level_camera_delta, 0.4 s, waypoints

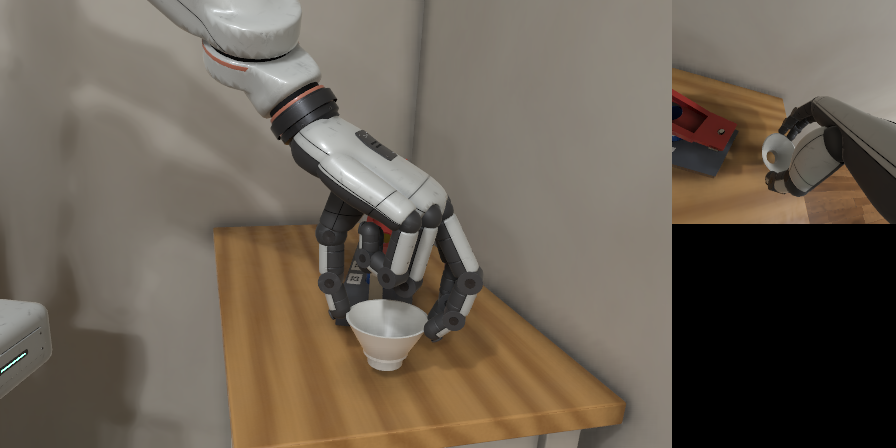R 61 239 508, 2 100 -1, 95 -2 -30, 77, tips 21 18 176, 34 116 178, 9 116 178, -14 58 82, -30 58 75. Camera 313, 1 29 96, 100 -4 0

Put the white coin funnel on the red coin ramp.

R503415525502500502485t500509499i500496499m500496499r500502497l500502498
